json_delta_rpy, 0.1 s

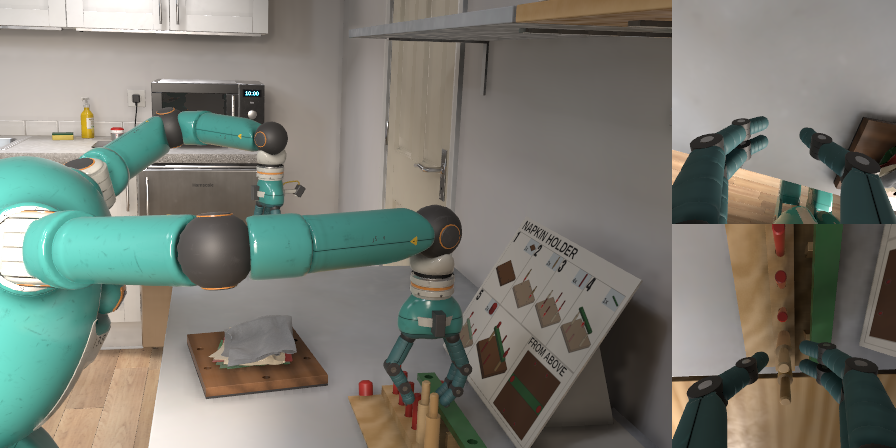R 621 -390 96, 0 -1 -100, 100 -2 0, 33, tips 0 -26 145, 12 25 147, -12 24 146. L 471 290 144, -1 0 -100, 26 -97 0, 34, tips 0 26 146, 12 -25 147, -12 -25 146. Base. Camera 295 -1336 559, 19 96 -22, 98 -19 3

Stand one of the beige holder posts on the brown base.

{"right": {"position": {"x": 0.7, "y": -0.5, "z": -4.3}, "grip": 0.27}}
